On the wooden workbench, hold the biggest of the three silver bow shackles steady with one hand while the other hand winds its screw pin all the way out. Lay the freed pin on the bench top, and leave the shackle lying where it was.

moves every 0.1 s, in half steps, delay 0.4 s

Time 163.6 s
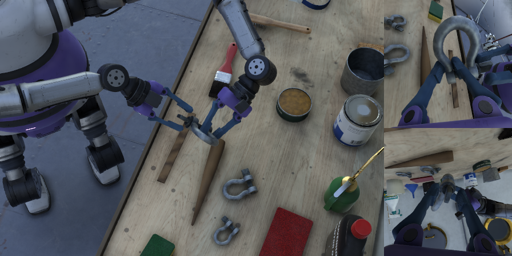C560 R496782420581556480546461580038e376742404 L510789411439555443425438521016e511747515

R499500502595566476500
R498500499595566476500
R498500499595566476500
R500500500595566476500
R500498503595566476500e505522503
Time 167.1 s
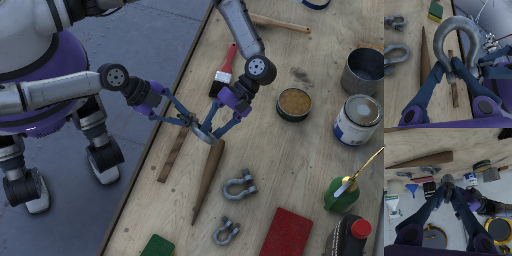C560 R496782420580556480546462580009e376740404 L510789411439555443425437521016e511747515

R498500499
R498500499507504497500
R500500500541528490500
R499500502577552481500
R498500499591564478500
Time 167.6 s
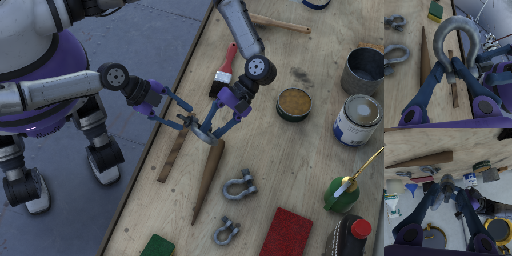C560 R496782420580556480546462580038e376740404 L510789411439555443425438521016e511747515

R500500500594566478500
R500498500595566476500
R499500502593566475500
R498500499593568475500
R500498500595566476500
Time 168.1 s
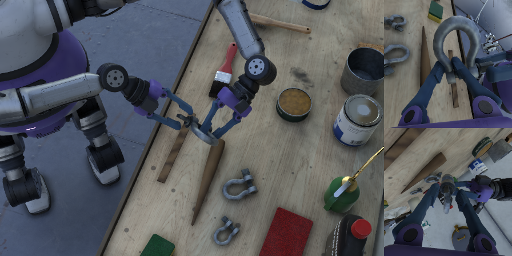C560 R496782420580556481560423524038e377749401 L510789411439555443425438521016e511747515

R500498500595566476500e502544504
R499500502595566476500e503518502
R500500503595566476500e502502501 Le500500500
R500498500595566476489e500500500
R499498502595566476500e500500500
